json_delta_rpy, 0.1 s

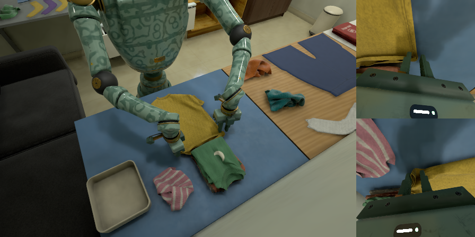R 570 -116 30, 14 8 -99, -99 2 -14, 23. L 567 136 29, 17 -6 -98, 27 96 -1, 23. Base. Camera 843 -261 746, -49 27 -83, 45 89 2

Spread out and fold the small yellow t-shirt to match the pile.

{"right": {"position": {"x": -0.3, "y": -1.1, "z": 2.7}, "grip": 0.22}, "left": {"position": {"x": -0.6, "y": 1.3, "z": 2.9}, "grip": 0.22}}
